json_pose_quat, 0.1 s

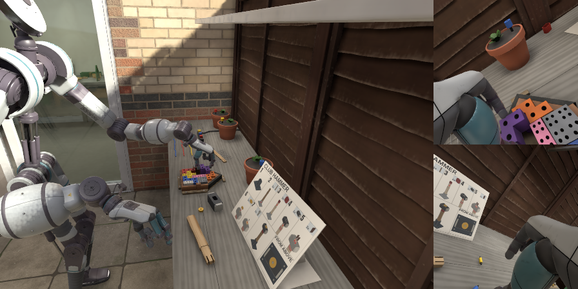R 518 -600 950, 37 -28 -88, 76 -46 47, 36, tips 22 19 153, 22 96 155, 8 54 93. L 771 39 840, 2 1 -100, -100 -1 -2, 31, tips 22 -19 153, 23 -85 155, 9 -56 78. Base. Camera 570 -1225 1571, 19 89 -42, 98 -20 2
{"right": {"position": [0.518, -0.600, 0.950], "rotation": [0.219, 0.848, 0.473, 0.098], "gripper": 0.036, "thumb": [0.022, 0.019, 0.153], "index": [0.022, 0.096, 0.155], "middle": [0.008, 0.054, 0.093]}, "left": {"position": [0.771, 0.039, 0.840], "rotation": [0.010, -0.710, 0.704, -0.004], "gripper": 0.031, "thumb": [0.022, -0.019, 0.153], "index": [0.023, -0.085, 0.155], "middle": [0.009, -0.056, 0.078]}, "base": [0.000, 0.000, 0.000]}

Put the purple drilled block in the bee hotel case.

{"right": {"position": [0.518, -0.599, 0.950]}, "left": {"position": [0.771, 0.039, 0.834], "gripper": 0.015, "thumb": [0.022, -0.032, 0.151], "index": [0.024, -0.073, 0.152]}}
